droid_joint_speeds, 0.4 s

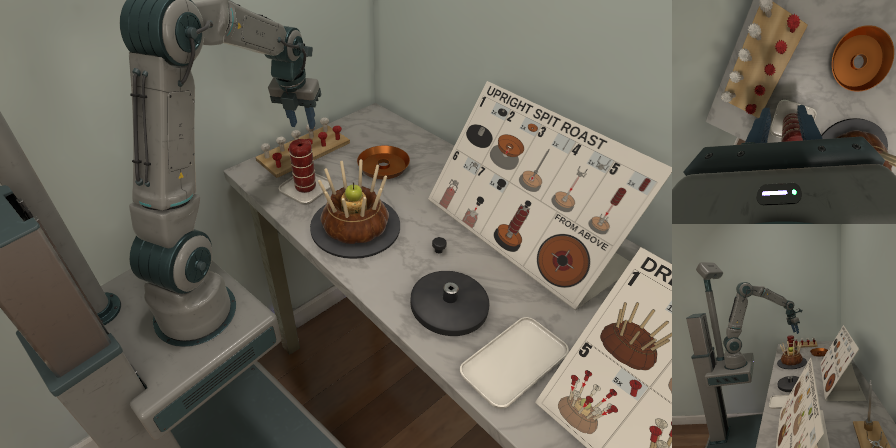R joints -20 15 0 106 2 46 -8, 531 181 156, 20 10 -97, 45 -89 0, 38. Torso joints 454. Base. Camera -141 -687 786, 49 56 -67, 71 -70 -7

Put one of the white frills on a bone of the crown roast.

[0.00, 0.12, 0.22, -0.09, 0.03, 0.02, -0.55, 0.65, 0.000, 0.000, 0.000, 0.000]
